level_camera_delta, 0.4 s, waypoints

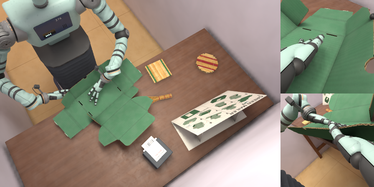R -408 1208 519, 28 40 87, 91 17 -37, 17, tips 57 85 57, 19 108 91, 2 122 92. L -262 1238 534, -74 62 25, 6 -31 95, 33, tips 47 -88 62, 23 -123 78, -1 -144 57. Base. Camera 2051, 3 93 37, 100 -3 0

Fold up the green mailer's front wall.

R480501536498505487511t487502507i509519478m504508492 L493509508508504503479t500500500i499505506m491536544 B500500500
